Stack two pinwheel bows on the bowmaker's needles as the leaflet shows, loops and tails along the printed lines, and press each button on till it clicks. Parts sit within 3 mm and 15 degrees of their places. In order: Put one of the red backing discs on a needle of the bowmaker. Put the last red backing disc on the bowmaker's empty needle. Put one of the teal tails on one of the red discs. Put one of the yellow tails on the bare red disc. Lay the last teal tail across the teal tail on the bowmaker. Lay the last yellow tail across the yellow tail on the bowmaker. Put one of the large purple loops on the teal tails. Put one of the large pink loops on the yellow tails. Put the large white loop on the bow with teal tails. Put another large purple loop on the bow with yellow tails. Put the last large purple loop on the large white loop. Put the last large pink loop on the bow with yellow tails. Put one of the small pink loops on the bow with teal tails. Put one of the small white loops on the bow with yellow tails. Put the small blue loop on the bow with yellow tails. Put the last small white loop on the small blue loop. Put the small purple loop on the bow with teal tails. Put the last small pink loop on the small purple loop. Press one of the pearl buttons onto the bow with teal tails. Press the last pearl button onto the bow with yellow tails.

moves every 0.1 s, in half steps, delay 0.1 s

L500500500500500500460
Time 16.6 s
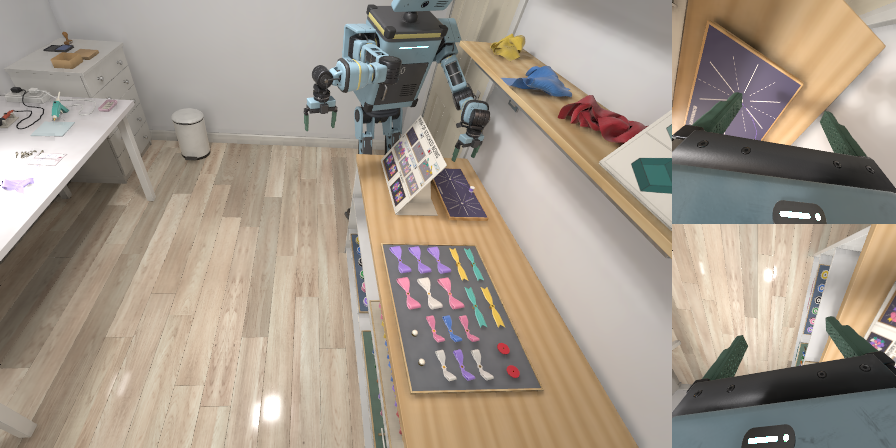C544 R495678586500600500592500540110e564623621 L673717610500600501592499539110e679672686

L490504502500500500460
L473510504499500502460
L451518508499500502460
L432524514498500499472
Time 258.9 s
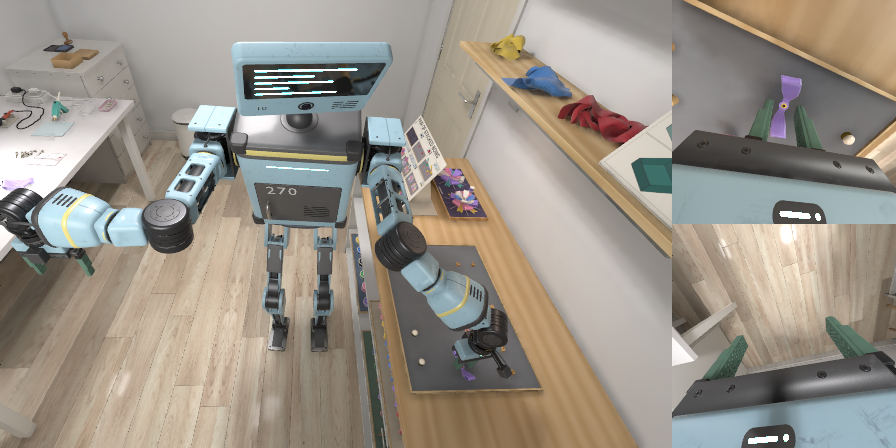C544 R339687386500600500600500502110e416638387 L612737358500600500403500477030e550647389

L500510500
hold
hold
L500500500500500500470
hold
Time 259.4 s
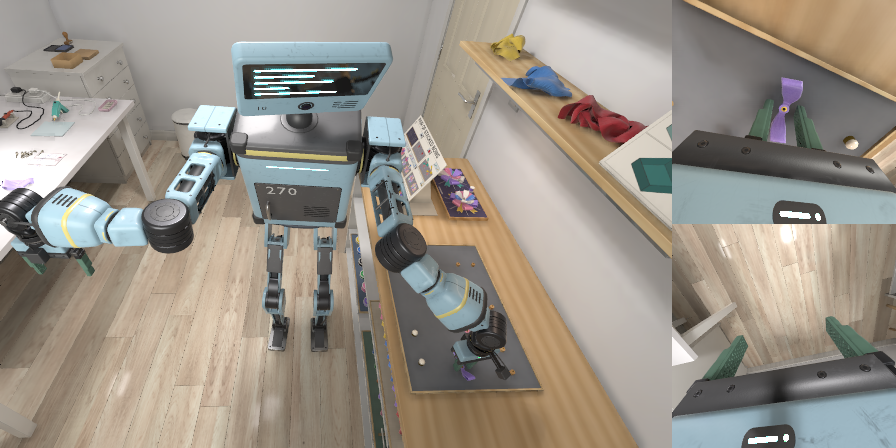C544 R339687386500600500600500502110e416638387 L612738358500600500403500477030e551648390

hold
hold
hold
hold
L500484500e501482498
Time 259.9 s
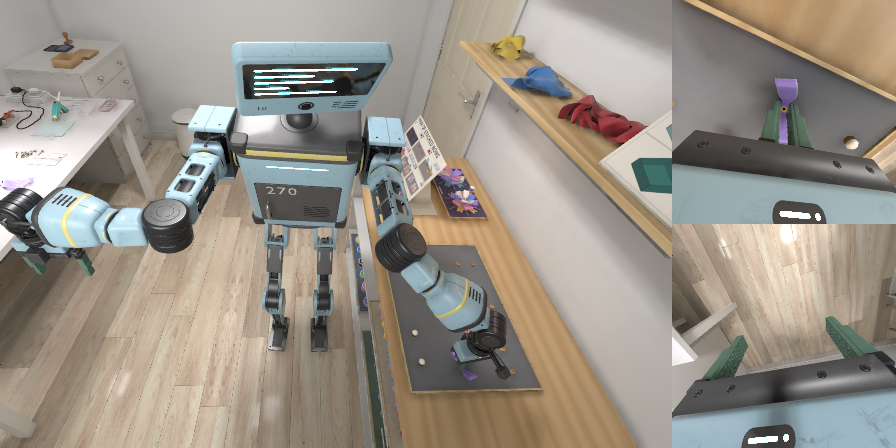C544 R339687386500600500600500502110e416638387 L612738358500600500403500477011e551648390

L500462500
L501438502500498500500
L505426512502496501500
L518428532500494500500
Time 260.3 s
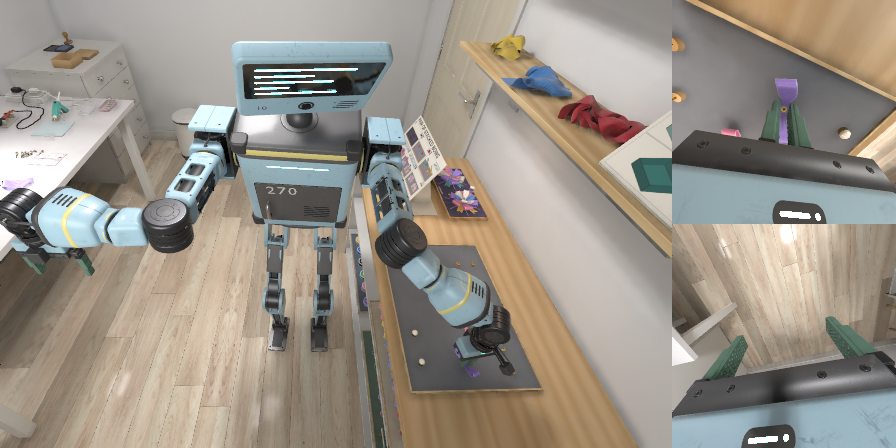C544 R339687386500600500600500502110e416638387 L613728359500600500403500476011e548639389

L530442554500490500500e504452499
L541464576502486501500e518464501
L546482588502486501500e527478501
L546494594500486500500e532488503
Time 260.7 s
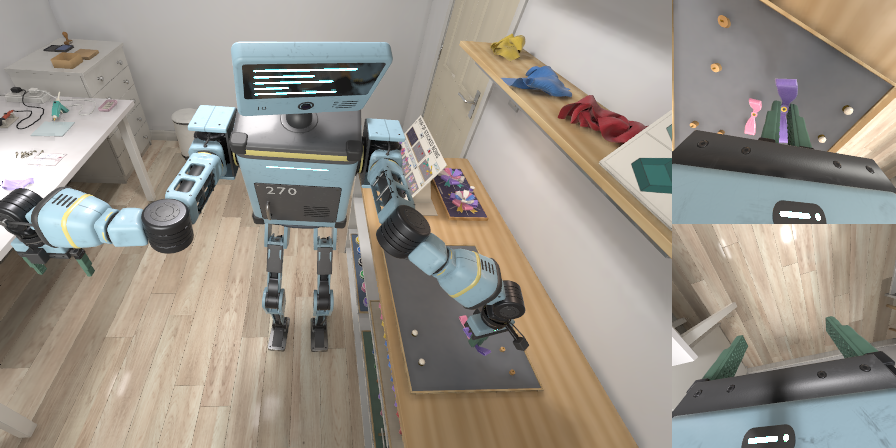C544 R339687386500600500600500502110e416638387 L619717372500600500405500468011e551631389

L544498595500484500500e538492505
L544498595500482500500e542492506
L543502597502482501500e548498507
L541500597502484501500e551496510
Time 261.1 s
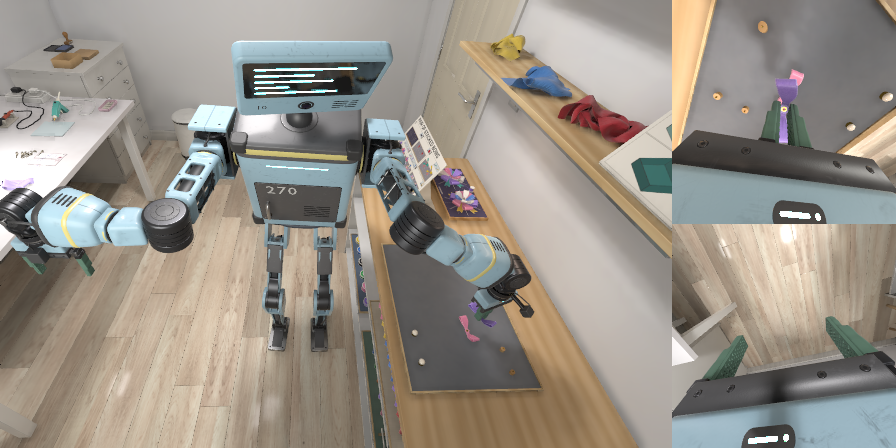C544 R339688386500600500600500502110e416638387 L628716390500600500409500458011e557630390

L539498596500482500500
L538500600500482500500
L536500600502482501500
L534500599500480500500
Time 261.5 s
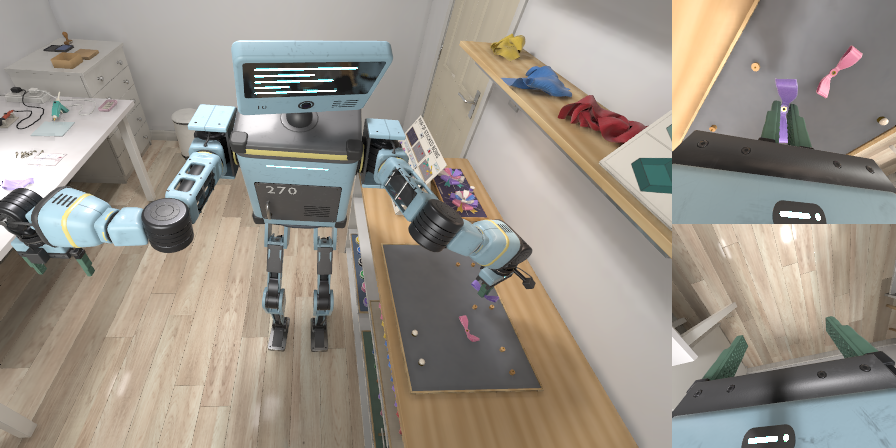C544 R339688386500600500600500502110e416638387 L638716415500600500417500445011e572630393

L534500599500480500500e566500525
L532500600500480500500e569500530
L529498602502480501500e565504533
L529498602501480498500
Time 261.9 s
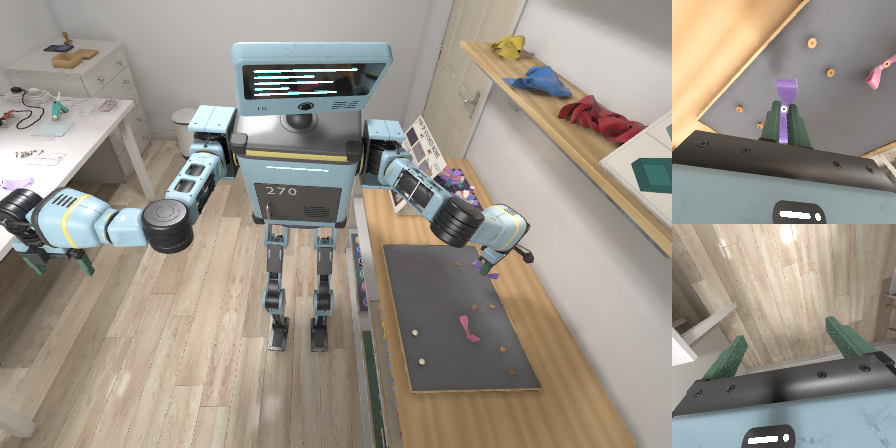C544 R339687386500600500600500502110e416638387 L645716437499600500426499433011e587631400

L528500601501480498500
L526500601500480500500
L525500603500480500500
L523500604500480500500
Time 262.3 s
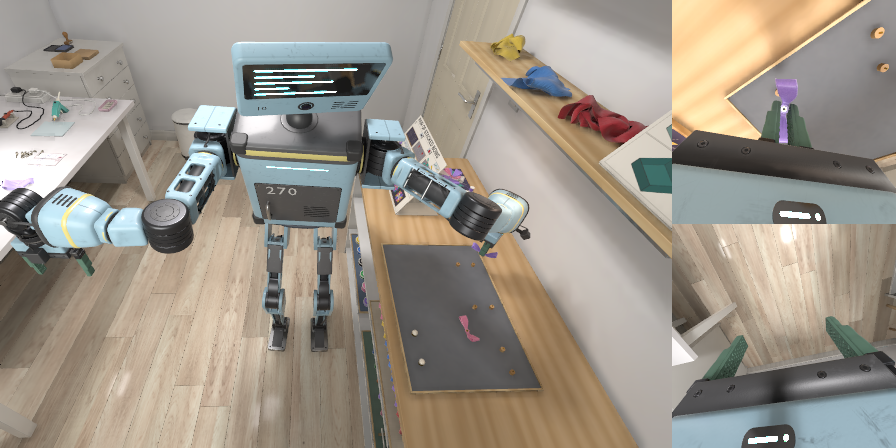C544 R339687386500600500600500502110e416638387 L651716459500600500437500422011e602633410

L521498604500480500500e561506563
L521498604500480500500e560506569
L519500603501480498500e555508572
L517500602502480499500
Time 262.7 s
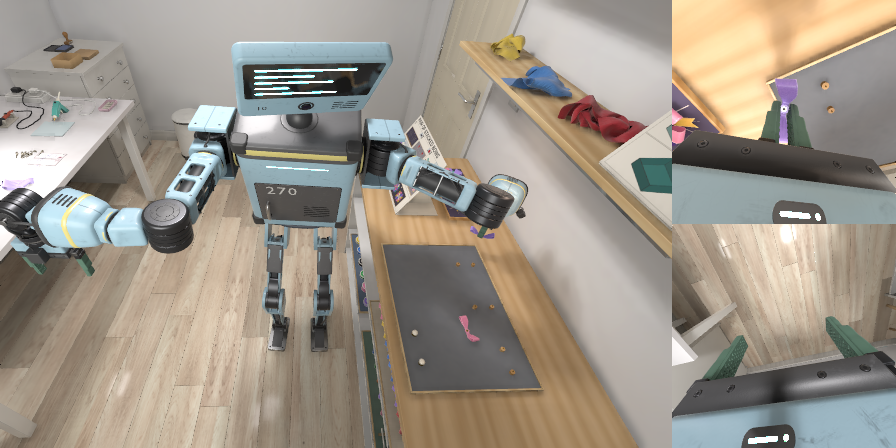C544 R339687386500600500600500502110e416638387 L655716479500600500448499415011e612634421

L514498604502480501500
L512498605500482500500
L512500605500482500500
L510500605501482498500
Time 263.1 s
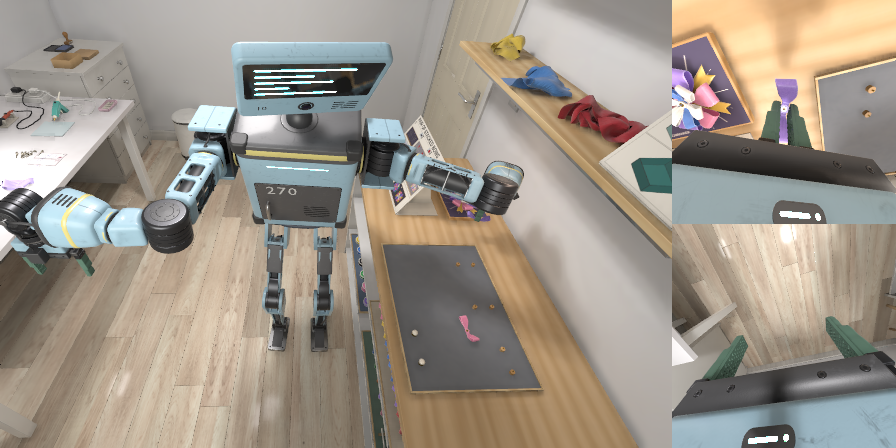C544 R339687386500600500600500502110e416638387 L658716505500600500463500407011e624637443

L510500605501482498500
L508498604501482498500
L506498605500482500500
L504498605500484500500
